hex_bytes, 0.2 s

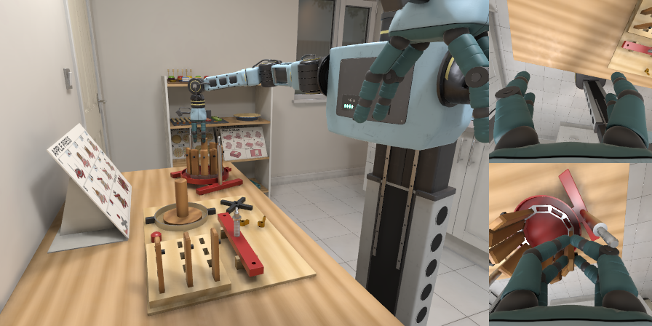R -193 265 1258, 0 100 0, -11 0 99, 0, tips 19 -7 130, 19 6 130, -19 12 131, -19 -10 132. L 194 45 326, 0 100 0, -51 0 86, 112, tips 19 66 131, 19 -66 131, -19 -66 131, -19 66 131. Base. Camera 1212, 0 28 96, 100 0 0

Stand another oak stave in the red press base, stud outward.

803803836800800800FFF800800800800800800800800800800800800800800800800800800000800800800800800800800800800800800800800800800
